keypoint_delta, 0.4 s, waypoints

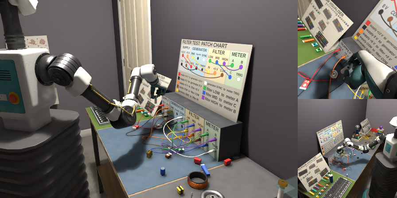R 30 431 1293, -10 99 9, 65 -1 76, 4, tips 18 33 106, 19 58 108, 7 45 63, -10 42 56, -22 42 51. Base. Camera 637, -1 32 95, 100 3 0

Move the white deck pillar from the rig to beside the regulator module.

R387589453500499503494500497t501509496i501490495m500499501r500499500l500500500 B500500500
